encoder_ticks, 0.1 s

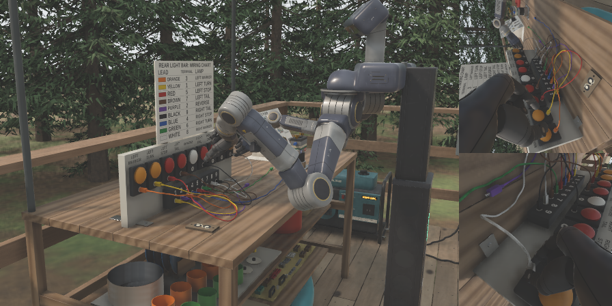R joints 48 55 -58 65 76 -57 -119, 678 -295 134, 79 -15 -59, -1 97 -26, 0, tips 17 37 124, 16 58 125, 6 45 63, -10 43 56, -22 42 51. L joints 83 53 -30 91 95 -110 -108, 401 440 286, 71 0 -71, 1 100 0, 13, tips 15 -27 124, 15 -67 126, 6 -44 74, -10 -41 66, -21 -39 59. Torso joints 646. Base. Camera -224 1534 556, 45 -87 -20, -89 -46 0
2592,2679,1389,2786,2907,1400,696,0,17,37,124,16,58,125,6,45,63,-10,43,56,-22,42,51,2990,2648,1708,3087,3133,791,817,13,15,-27,124,15,-67,126,6,-44,74,-10,-41,66,-21,-39,59,646,0,0,2048

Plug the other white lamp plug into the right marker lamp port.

2581,2686,1394,2770,2912,1403,690,0,19,62,113,21,34,113,6,45,63,-10,43,55,-22,42,51,2990,2648,1708,3087,3133,791,817,13,15,-27,124,15,-67,126,6,-44,74,-10,-41,65,-21,-38,59,646,0,0,2048
